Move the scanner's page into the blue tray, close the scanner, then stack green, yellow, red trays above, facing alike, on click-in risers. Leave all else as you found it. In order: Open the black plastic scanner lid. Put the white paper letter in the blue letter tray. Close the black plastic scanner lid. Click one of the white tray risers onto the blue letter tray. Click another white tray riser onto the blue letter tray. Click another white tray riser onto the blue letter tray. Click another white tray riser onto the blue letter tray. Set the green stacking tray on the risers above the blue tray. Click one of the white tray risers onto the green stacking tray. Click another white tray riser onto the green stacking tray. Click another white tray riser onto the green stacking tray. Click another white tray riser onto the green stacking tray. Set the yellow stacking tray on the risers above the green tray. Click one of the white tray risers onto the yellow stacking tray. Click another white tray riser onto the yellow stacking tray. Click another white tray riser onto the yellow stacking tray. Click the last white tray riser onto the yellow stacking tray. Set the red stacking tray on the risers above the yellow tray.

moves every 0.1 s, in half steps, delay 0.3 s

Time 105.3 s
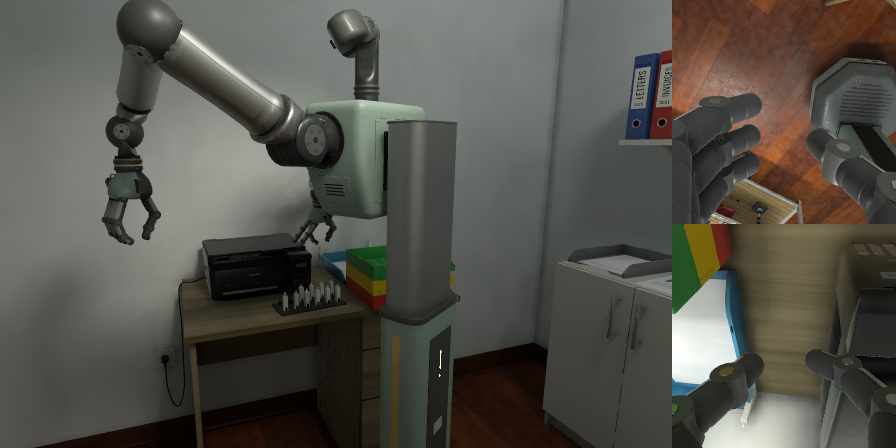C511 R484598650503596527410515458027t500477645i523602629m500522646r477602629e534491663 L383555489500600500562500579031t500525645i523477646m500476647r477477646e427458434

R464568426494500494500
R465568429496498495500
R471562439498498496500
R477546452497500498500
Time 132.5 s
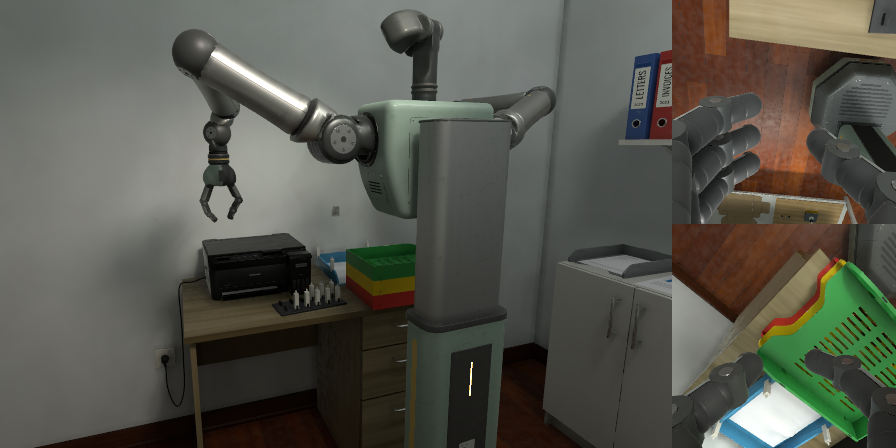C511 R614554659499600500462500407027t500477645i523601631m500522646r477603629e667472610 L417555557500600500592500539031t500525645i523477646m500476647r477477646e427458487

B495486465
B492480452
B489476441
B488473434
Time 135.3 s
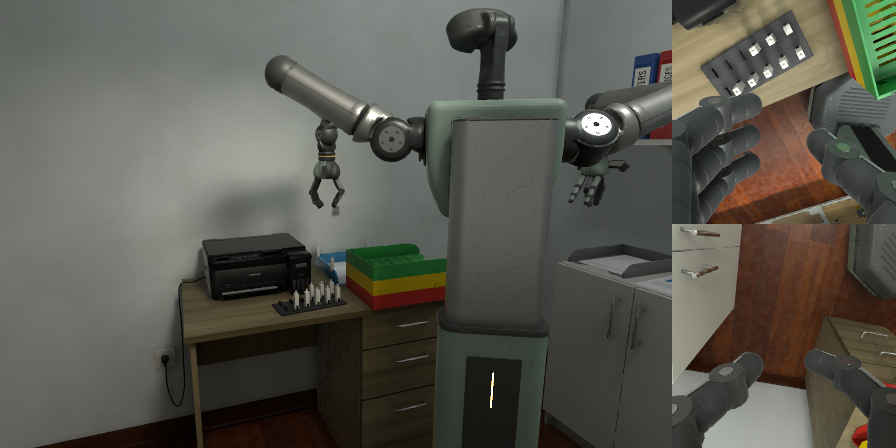C511 R712554602500600500420500440027t500477645i523601631m500522646r477603629e733472533 L491556617500600500599500488031t500525645i523477646m500476647r477477646e463459552

L508526486496472486500
L512528486496468486500e477548491
L521532487494464483500e475558492
L529538487491462479500e475564495
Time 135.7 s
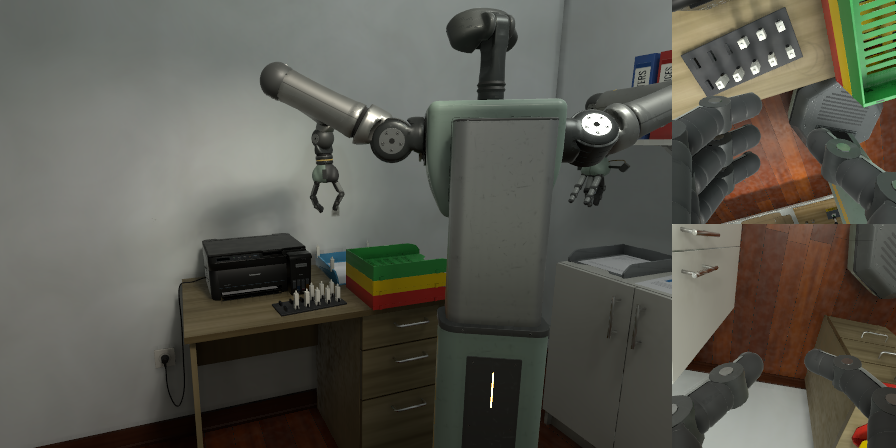C511 R712554602500600500420500440027t500477645i523601631m500522646r477603629e733472533 L491559615508600500600492502031t500525645i523477646m500476647r477477646e460464549

L537540489489462480500e477570500
L550542490487462479500e479580504
L561542491484462477500e485580510
L572542491479462476500e491586520
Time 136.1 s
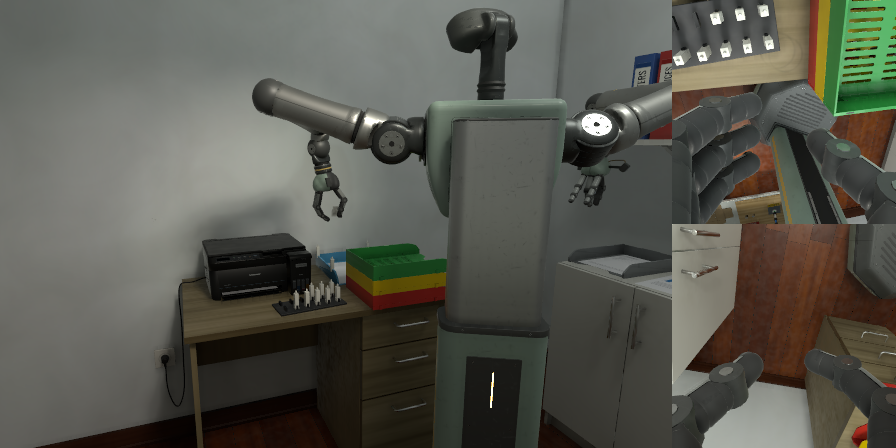C511 R712554602500600500420500440027t500477645i523601631m500522646r477603629e733472533 L496566613521598499594480528031t500525645i523477646m500476647r477477646e455475547

L586542492476464477500e497590529
L598538494474466478500e502596536
L608532493471470478500e511592545
L620524493467472481500e522586554
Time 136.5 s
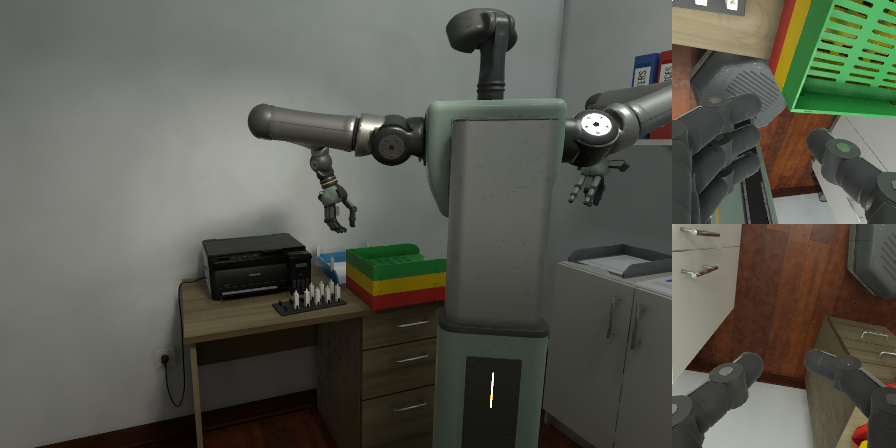C511 R712554602500600500420500440027t500477645i523601631m500522646r477603629e733472533 L507575612536593496580471553031t500525645i523477646m500476647r477477646e451492549

L627516493467478485500e532574569
L634512485465482489500e543574581
L628502482464486495500e550556582
L626496474462490501500e561544591
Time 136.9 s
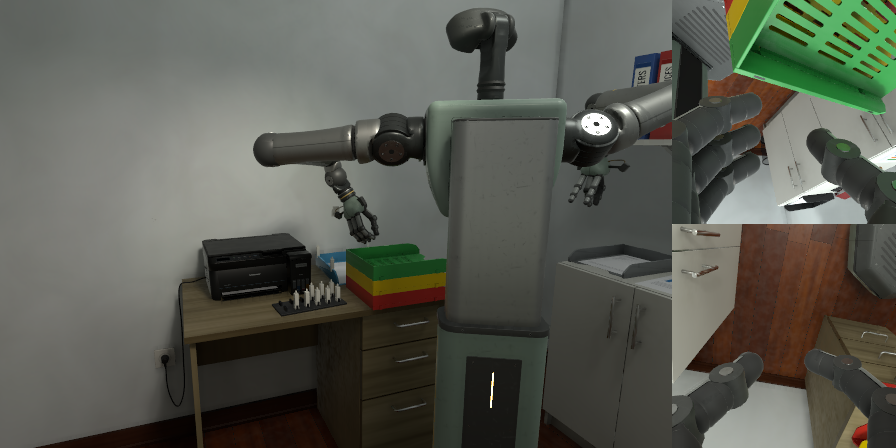C511 R712554602500600500420500440027t500477645i523601631m500522646r477603629e733472533 L529582611553584488559473576031t500525645i523477646m500476647r477477646e454511558

L625492468465492508500e571532597
L619490463469494514500e578518596
L607490458472496521500e585502596
L590490457475498527500e592488593
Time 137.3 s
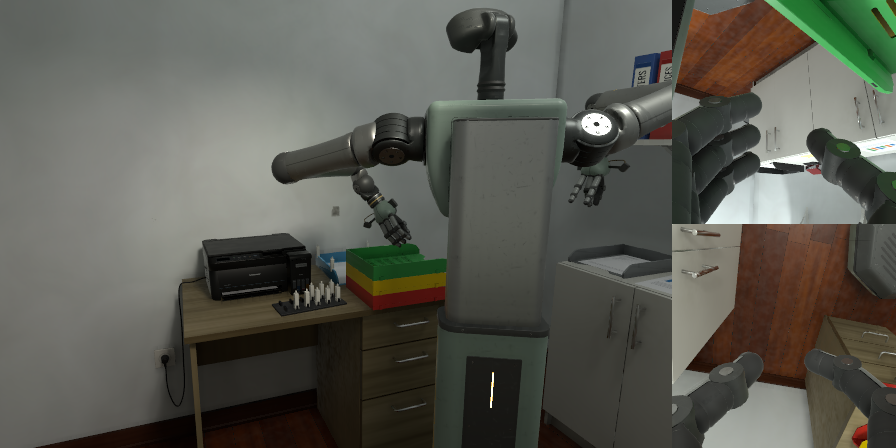C511 R712554602500600500420500440027t500477645i523601631m500522646r477603629e733472533 L561584607560575471547496588031t500525645i523477646m500476647r477477646e464524577

L574494455481498533500e595470587
L560498456487498539500e599454581
L545502462493496544500e604444572
L530504469500492548500e606436561
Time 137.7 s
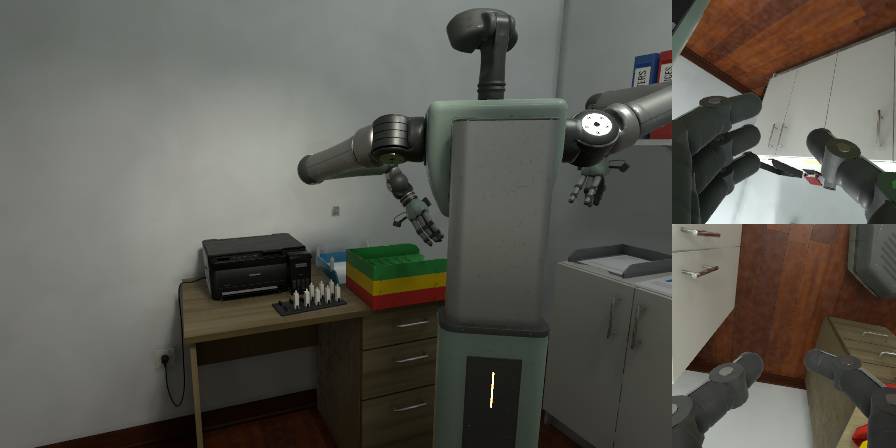C511 R712554602500600500420500440027t500477645i523601631m500522646r477603629e733472533 L585582599550575456543522587031t500525645i523477646m500476647r477477646e482525597

L514508476507490548500e598434546
L499510486511488548500e598426538
L489512496516486548500e598418527
L480510507523484548500e594418517
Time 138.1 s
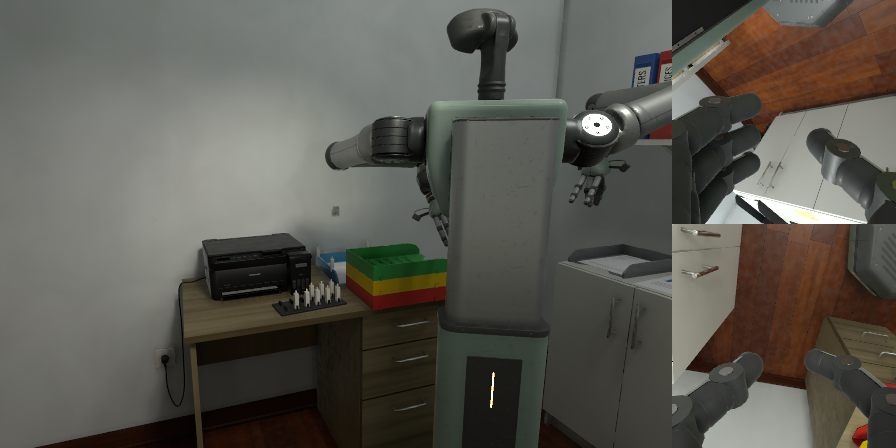C511 R713554602500600500420500440027t500477645i523601631m500522646r477603629e733472533 L595583591525584453529540587031t500525645i523477646m500476647r477477646e504513613

L471506518527482546500e589422506
L466502527530480543500e582426499
L461498535533480538500e581424487
L461494540535480534500e575430483
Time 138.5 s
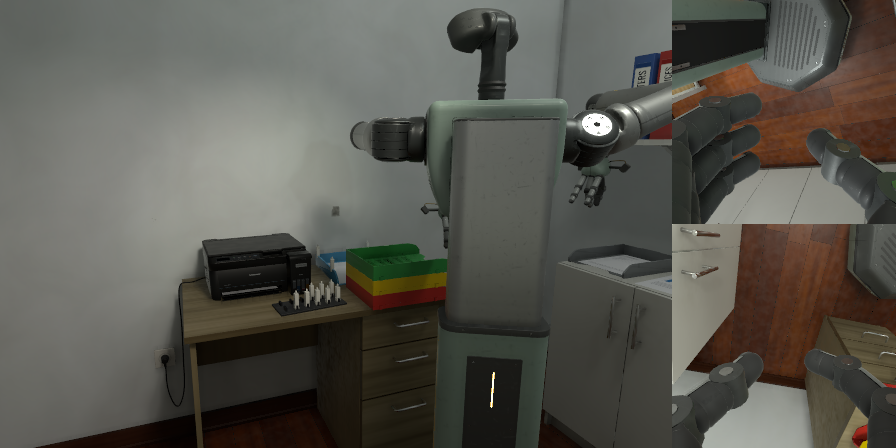C511 R713554602500600500420500440027t500477645i523601631m500522646r477603629e733472533 L593586590497593464506536593031t500525645i523477646m500476647r477477646e525497619

L462488542535482532500e569442480
L461484544535482527500e565446475
L463482543533482524500e553452476
L467480541532484521500e549458475
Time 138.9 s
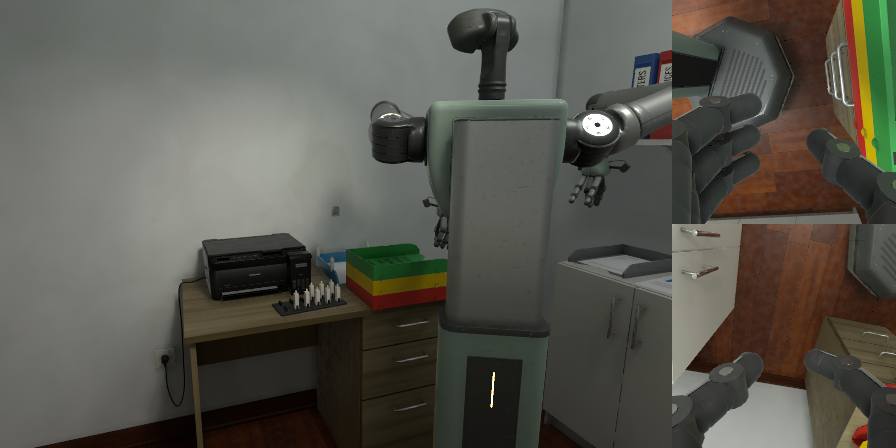C511 R713554602500600500420500440027t500477645i523601631m500522646r477603629e733472533 L585586598473595485484511598031t500525645i523477646m500476647r477477646e541481617

L469480538529488517500e545464475
L473480531525490512500e536470477
L478480526522490510500e529478482
L481484521517492507500e525484485
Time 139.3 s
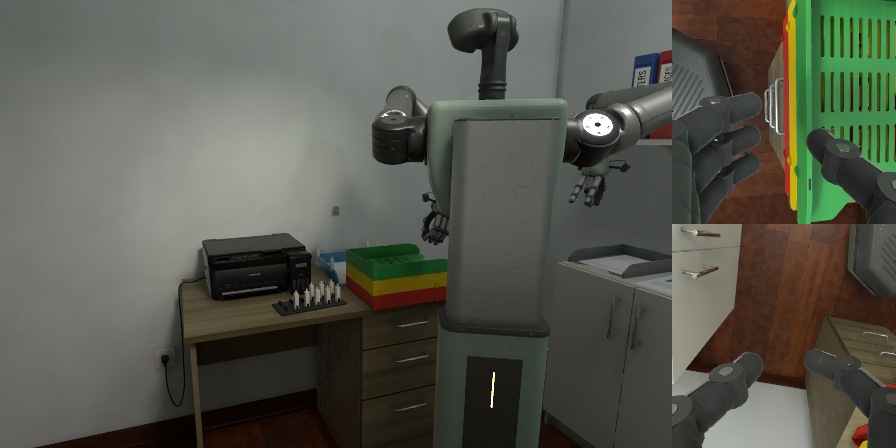C511 R713554602500600500420500440027t500477645i523601631m500522646r477603629e733472533 L578583607458591501472486595031t500525645i523477646m500476647r477477646e553470612

L488488514510496506500
L492492507507498504500
hold
hold
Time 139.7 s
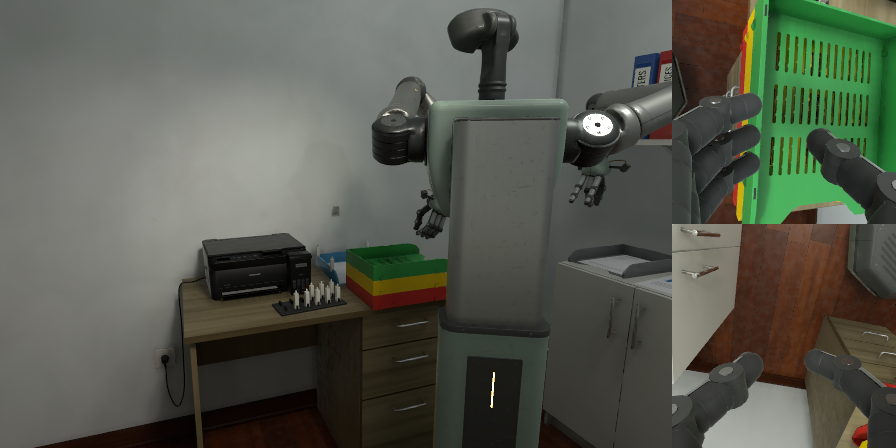C511 R713554602500600500420500440027t500477645i523601631m500522646r477603629e733472533 L572579615448585514467466588031t500525645i523477646m500476647r477477646e559464608

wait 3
L495502497
L494502499
L494500499
hold
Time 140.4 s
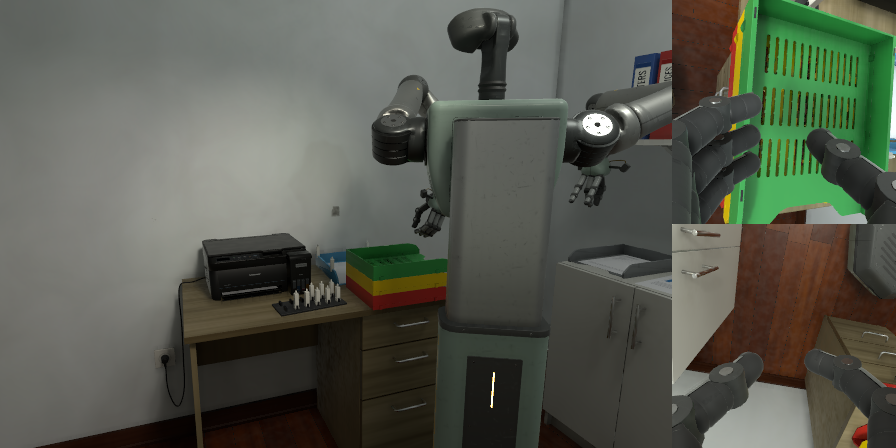C511 R712554602500600500420500440027t500477645i523601631m500522646r477603629e733472533 L571578616447583516466462586031t500525645i523477646m500476647r477477646e560464607

hold
hold
L499522497i500501500m500501500e516510500
L498548499e528528504
